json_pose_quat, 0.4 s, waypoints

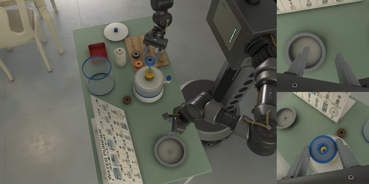R 500 9 1024, 39 51 -76, 79 -61 0, 50. L 497 348 942, 32 -13 -94, -38 -92 0, 50. Camera 750 748 2077, -12 -47 -87, -97 25 0
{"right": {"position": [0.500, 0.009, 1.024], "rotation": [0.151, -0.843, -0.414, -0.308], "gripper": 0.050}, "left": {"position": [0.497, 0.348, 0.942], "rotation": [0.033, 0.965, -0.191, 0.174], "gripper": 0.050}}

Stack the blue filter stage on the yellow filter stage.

{"right": {"position": [0.498, 0.009, 0.992], "rotation": [0.148, -0.844, -0.416, -0.305], "gripper": 0.039}}
